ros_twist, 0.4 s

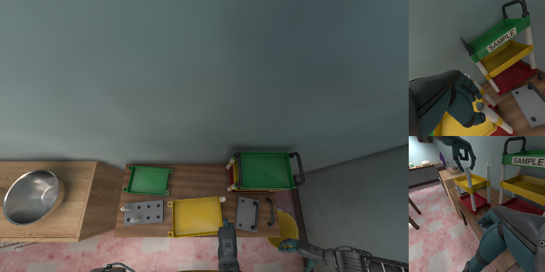R -22 -381 214, -50 36 -78, 69 71 -11, 96, tips 15 -12 123, 21 106 124, 4 106 125, -13 107 122. L 93 -94 308, 3 -2 -100, -100 0 -3, 31, tips 15 -25 125, 24 -69 125, 7 -73 125, -10 -41 62. Base. Head 0 69. Camera 216 0 1078, 36 0 -93, 0 -100 0

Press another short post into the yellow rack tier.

right_twist: {linear: {x: 0.000, y: 0.000, z: 0.000}, angular: {x: 0.00, y: 0.00, z: 0.00}}
right_gripper: {position: 0.096}
right_thumb: {thumb_x: 0.000, thumb_y: 0.000, thumb_z: 0.000}
right_index: {index_x: 0.000, index_y: 0.000, index_z: 0.000}
right_middle: {middle_x: 0.000, middle_y: 0.000, middle_z: 0.000}
right_ring: {ring_x: 0.000, ring_y: 0.000, ring_z: 0.000}
left_twist: {linear: {x: 0.000, y: 0.004, z: 0.032}, angular: {x: 0.00, y: 0.00, z: 0.00}}
left_gripper: {position: 0.027}
left_thumb: {thumb_x: 0.000, thumb_y: 0.000, thumb_z: 0.000}
left_index: {index_x: 0.000, index_y: 0.000, index_z: 0.000}
left_middle: {middle_x: 0.000, middle_y: 0.006, middle_z: 0.000}
left_ring: {ring_x: 0.000, ring_y: 0.000, ring_z: 0.005}
cmd_vel: {linear: {x: 0.000, y: 0.000}, angular: {z: 0.000}}
head: {pan: 0.00, tilt: 0.00}
